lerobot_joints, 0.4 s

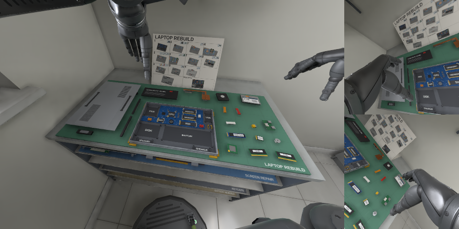R joints 61 106 -26 103 105 -79 4, 361 -511 252, 0 0 -100, 100 4 0, 96, tips 15 -12 123, 21 106 124, 4 106 125, -13 107 122, -28 104 102. L joints 133 15 -94 89 89 -86 74, 503 -13 285, 0 0 -100, -100 0 0, 96, tips 15 12 123, 21 -106 124, 4 -106 125, -13 -107 122, -28 -104 102. Torso joints 214. Base. Head -11 41. Camera 132 -19 459, 65 -15 -74, -20 -98 2
{"right_j1.pos": 61.1, "right_j2.pos": 106.3, "right_j3.pos": -25.9, "right_j4.pos": 103.4, "right_j5.pos": 104.9, "right_j6.pos": -78.9, "right_j7.pos": 4.1, "right_grip.pos": 100, "right_thumb_x.pos": 14.9, "right_thumb_y.pos": -12.0, "right_thumb_z.pos": 123.1, "right_index_x.pos": 21.1, "right_index_y.pos": 105.6, "right_index_z.pos": 124.2, "right_middle_x.pos": 3.9, "right_middle_y.pos": 106.3, "right_middle_z.pos": 125.3, "right_ring_x.pos": -12.6, "right_ring_y.pos": 106.7, "right_ring_z.pos": 121.6, "right_little_x.pos": -28.2, "right_little_y.pos": 104.4, "right_little_z.pos": 102.2, "left_j1.pos": 133.2, "left_j2.pos": 15.1, "left_j3.pos": -94.2, "left_j4.pos": 89.2, "left_j5.pos": 89.5, "left_j6.pos": -85.7, "left_j7.pos": 74.3, "left_grip.pos": 100, "left_thumb_x.pos": 15.0, "left_thumb_y.pos": 12.0, "left_thumb_z.pos": 123.1, "left_index_x.pos": 21.1, "left_index_y.pos": -105.7, "left_index_z.pos": 124.2, "left_middle_x.pos": 4.0, "left_middle_y.pos": -106.2, "left_middle_z.pos": 125.3, "left_ring_x.pos": -12.5, "left_ring_y.pos": -106.9, "left_ring_z.pos": 121.5, "left_little_x.pos": -28.1, "left_little_y.pos": -104.4, "left_little_z.pos": 102.2, "t1.pos": 214.5, "forward.pos": 0.0, "left.pos": 0.0, "turn_left.pos": 0.0, "pan.pos": -11.4, "tilt.pos": 41.4}

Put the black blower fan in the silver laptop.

{"right_j1.pos": 55.4, "right_j2.pos": 92.5, "right_j3.pos": -22.2, "right_j4.pos": 102.3, "right_j5.pos": 95.7, "right_j6.pos": -78.5, "right_j7.pos": 3.4, "right_grip.pos": 100, "right_thumb_x.pos": 14.9, "right_thumb_y.pos": -12.0, "right_thumb_z.pos": 123.1, "right_index_x.pos": 21.1, "right_index_y.pos": 105.6, "right_index_z.pos": 124.3, "right_middle_x.pos": 3.9, "right_middle_y.pos": 106.3, "right_middle_z.pos": 125.3, "right_ring_x.pos": -12.6, "right_ring_y.pos": 106.7, "right_ring_z.pos": 121.6, "right_little_x.pos": -28.2, "right_little_y.pos": 104.3, "right_little_z.pos": 102.2, "left_j1.pos": 133.2, "left_j2.pos": 15.1, "left_j3.pos": -94.2, "left_j4.pos": 89.2, "left_j5.pos": 89.5, "left_j6.pos": -85.7, "left_j7.pos": 74.3, "left_grip.pos": 100, "left_thumb_x.pos": 15.0, "left_thumb_y.pos": 12.0, "left_thumb_z.pos": 123.1, "left_index_x.pos": 21.1, "left_index_y.pos": -105.7, "left_index_z.pos": 124.2, "left_middle_x.pos": 4.0, "left_middle_y.pos": -106.2, "left_middle_z.pos": 125.3, "left_ring_x.pos": -12.5, "left_ring_y.pos": -106.9, "left_ring_z.pos": 121.5, "left_little_x.pos": -28.1, "left_little_y.pos": -104.4, "left_little_z.pos": 102.2, "t1.pos": 214.4, "forward.pos": 0.1, "left.pos": -0.1, "turn_left.pos": 0.0, "pan.pos": -11.4, "tilt.pos": 41.3}
